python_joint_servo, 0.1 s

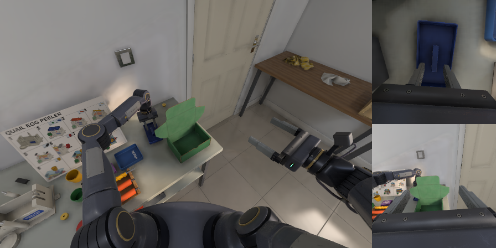R joints 51 -25 -4 137 72 81 52, 319 -242 1200, 78 61 -12, 62 -79 0, 110. L joints 25 81 65 48 101 -91 -134, 622 223 843, -15 -6 -99, -42 91 0, 42. Torso joints 543. Base. Camera 50 1 1552, 64 0 -77, 0 -100 0
right.servo_j([0.883, -0.431, -0.062, 2.397, 1.250, 1.408, 0.914])
right.gripper.move(0.110)
left.servo_j([0.435, 1.421, 1.134, 0.837, 1.762, -1.590, -2.339])
left.gripper.move(0.042)
torso.move(0.543)
base.move(0.000, 0.000, 0.000)

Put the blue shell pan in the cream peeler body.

left.servo_j([0.444, 1.441, 1.124, 0.839, 1.754, -1.567, -2.340])
